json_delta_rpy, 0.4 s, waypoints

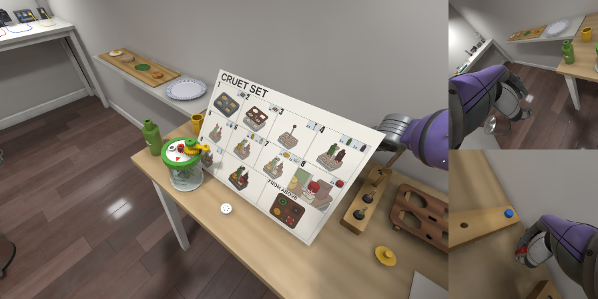R 459 -507 919, -3 -10 -99, 94 -33 0, 9, tips 16 33 124, 23 57 125, 5 57 125, -10 40 60. L 392 333 1153, 0 0 -100, -100 -8 0, 28, tips 15 -25 124, 24 -68 125, 6 -68 125, -10 -41 66. Base. Head -12 46. Camera 104 -17 1419, 68 -14 -72, -21 -98 0

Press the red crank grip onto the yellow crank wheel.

{"right": {"position": {"x": 1.9, "y": 4.8, "z": 46.3}, "grip": 0.00, "thumb": {"thumb_x": 1.6, "thumb_y": 18.9, "thumb_z": -6.8}, "index": {"index_x": -1.6, "index_y": -8.7, "index_z": -3.4}, "middle": {"middle_x": 0.6, "middle_y": -10.0, "middle_z": -4.9}, "ring": {"ring_x": 0.0, "ring_y": 0.5, "ring_z": -2.6}}, "left": {"grip": 0.30, "thumb": {"thumb_x": 0.0, "thumb_y": -0.1, "thumb_z": 0.0}, "index": {"index_x": 0.9, "index_y": 0.0, "index_z": -0.1}, "middle": {"middle_x": 0.0, "middle_y": -0.1, "middle_z": 0.0}, "ring": {"ring_x": 0.0, "ring_y": 0.0, "ring_z": 0.1}}, "base": {"forward": 0.0, "left": -0.1, "turn_left": 0.0}}
